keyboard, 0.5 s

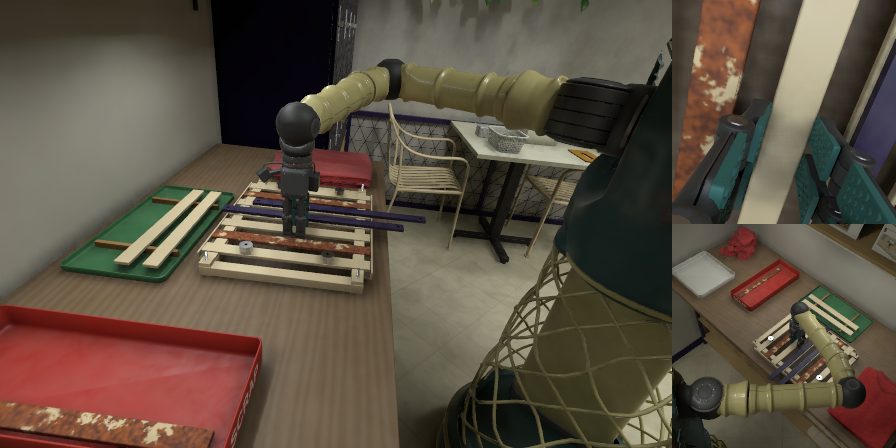R -60 411 719, 1 100 1, 8 -1 100, 31. Base. Camera 457, 4 49 87, 100 -8 0

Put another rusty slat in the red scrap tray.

> d1 r4 k1 z11
